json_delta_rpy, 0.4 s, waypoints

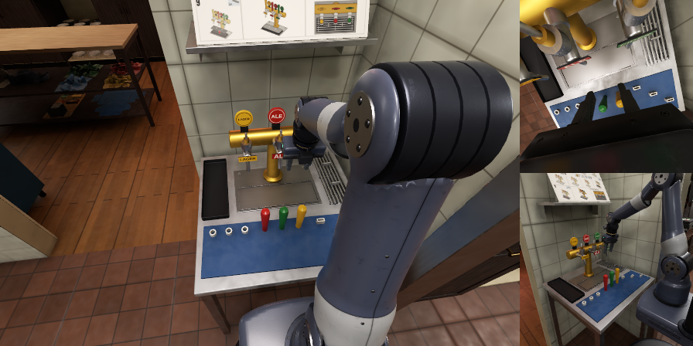R 505 -38 239, 22 -1 -98, -6 -100 0, 44. Base. Head -8 47. Camera 20 143 756, 67 -9 -74, -13 -99 0

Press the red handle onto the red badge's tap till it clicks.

{"arm": {"position": {"x": -86.8, "y": 108.9, "z": -91.0}, "rotation": {"roll": -0.2, "pitch": -4.0, "yaw": 5.8}}}
